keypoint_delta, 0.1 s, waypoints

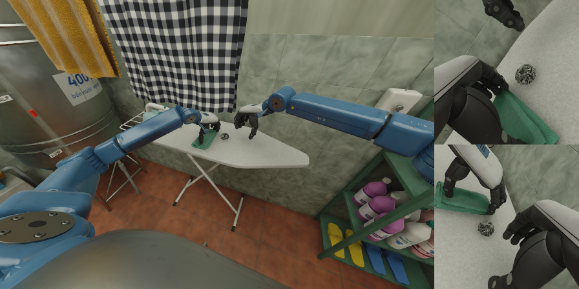R 150 475 662, -7 99 8, -57 -11 82, 80, tips 21 16 177, 30 117 178, 6 117 178, -18 118 173, -39 121 155. L -48 540 711, -6 97 22, -66 13 -74, 112, tips 21 1 177, 30 -133 178, 5 -133 178, -18 -134 173, -39 -135 152. Camera 1459, 0 66 76, 100 0 0

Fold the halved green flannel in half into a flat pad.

R499500500504501496499501504t500500500i500500500m500500500r500500500l500500500 L502501501493499497502500504t500506499i500498500m500498500r500498500l500498499
